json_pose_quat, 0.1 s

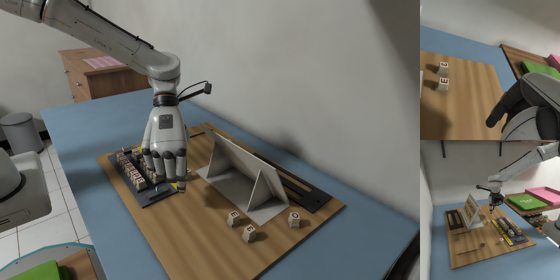R 499 -331 88, 8 -5 -100, -55 -83 0, 26, tips 21 33 176, 22 100 178, 9 62 106, -14 57 94, -30 55 84. Base. Camera 248 -809 511, 51 71 -49, 81 -58 0
{"arm": {"position": [0.499, -0.331, 0.088], "rotation": [0.011, 0.957, -0.288, 0.043], "gripper": 0.026, "thumb": [0.021, 0.033, 0.176], "index": [0.022, 0.100, 0.178], "middle": [0.009, 0.062, 0.106], "ring": [-0.014, 0.057, 0.094], "little": [-0.030, 0.055, 0.084]}, "base": [0.000, 0.000, 0.000]}

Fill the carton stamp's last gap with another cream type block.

{"arm": {"position": [0.495, -0.366, 0.087], "rotation": [0.008, 0.986, -0.156, 0.061], "thumb": [0.022, 0.034, 0.176], "little": [-0.029, 0.055, 0.084]}}
